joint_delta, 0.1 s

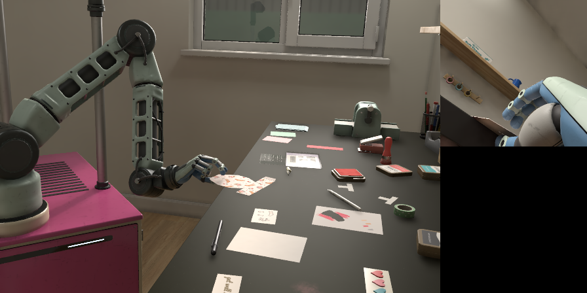R joints 75 -51 145 141 46 -96 29, 523 417 9, 71 64 -29, 27 13 95, 17, tips 13 24 104, 20 54 105, 5 52 105, -8 34 56, -17 33 50. Camera 1498 -183 391, -82 50 -26, 51 86 3

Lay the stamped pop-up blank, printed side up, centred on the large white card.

R476509466504491524503494t500503500i500497500m500496500r500500500l500500500
